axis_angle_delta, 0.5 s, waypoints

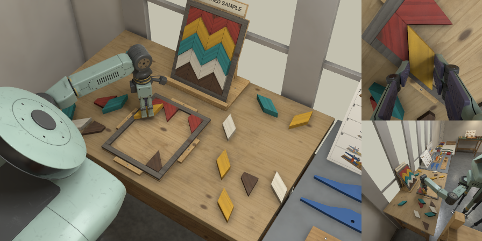R 699 177 903, 0 0 -100, -71 -71 0, 41. Base. Camera -202 -659 2177, 54 40 -74, 57 -82 -3

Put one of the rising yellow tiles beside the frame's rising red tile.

position: 0.1 0.1 -1.3; gripper: 3.6
base: 0.0 0.0 0.0
